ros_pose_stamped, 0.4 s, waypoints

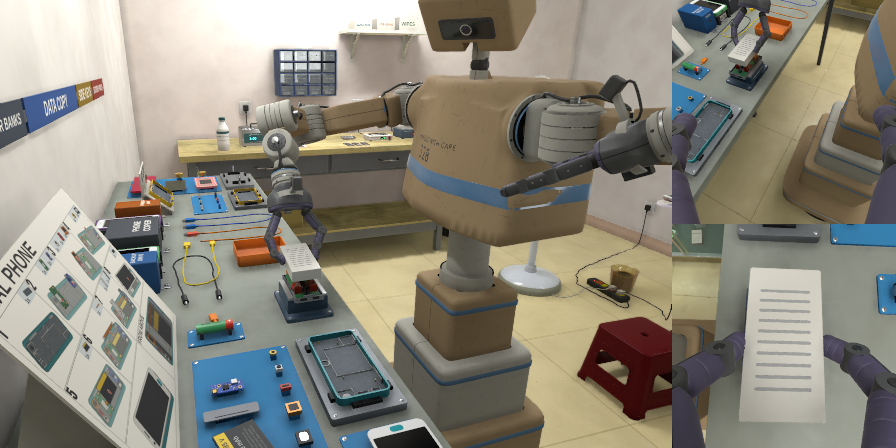R 430 49 97, 1 59 -81, 100 -1 0, 48, tips 0 -33 145, 0 32 146. L 170 379 310, 35 -81 -46, -91 -42 5, 126, tips 0 75 146, 0 -74 147. Base. Camera 642 898 460, -31 -90 -32, -95 32 0
right_pose: {position: {x: 0.4304, y: 0.0492, z: 0.0971}, orientation: {x: -0.676, y: -0.668, z: -0.223, w: 0.217}}
right_gripper: {position: 0.0483}
right_thumb: {thumb_x: 0.0000, thumb_y: -0.0328, thumb_z: 0.1452}
right_index: {index_x: 0.0000, index_y: 0.0321, index_z: 0.1460}
left_pose: {position: {x: 0.1700, y: 0.3795, z: 0.3096}, orientation: {x: 0.727, y: -0.452, z: 0.423, w: 0.298}}
left_gripper: {position: 0.1261}
left_thumb: {thumb_x: 0.0000, thumb_y: 0.0746, thumb_z: 0.1460}
left_index: {index_x: 0.0000, index_y: -0.0741, index_z: 0.1465}
base: {forward: 0.0000, left: 0.0000, turn_left: 0.000}

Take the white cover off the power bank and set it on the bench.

right_pose: {position: {x: 0.4302, y: -0.0480, z: 0.0918}, orientation: {x: -0.676, y: -0.668, z: -0.222, w: 0.218}}
right_gripper: {position: 0.0336}
right_thumb: {thumb_x: 0.0000, thumb_y: 0.0083, thumb_z: 0.1260}
right_index: {index_x: 0.0000, index_y: -0.0257, index_z: 0.1105}
left_pose: {position: {x: 0.1701, y: 0.3779, z: 0.3101}, orientation: {x: 0.727, y: -0.452, z: 0.423, w: 0.297}}
base: {forward: 0.0000, left: 0.0001, turn_left: 0.000}
